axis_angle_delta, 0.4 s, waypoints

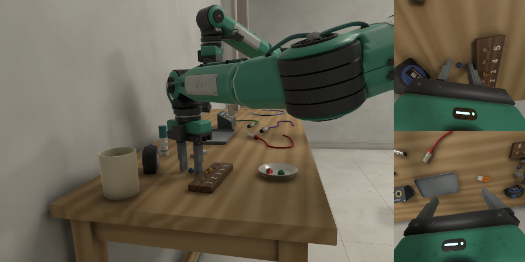R 686 -98 208, 0 0 -100, 0 100 0, 110. L 691 181 17, 0 1 -100, -90 43 0, 40. Camera 466 863 252, 28 -94 -19, -96 -28 -6

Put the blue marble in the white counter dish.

right position: 0.0 0.0 0.0; rotation: 0.30 -0.95 -0.02 0.1
left position: 0.0 0.0 -0.1; rotation: 0.14 -0.90 -0.40 0.1; gripper: 1.2
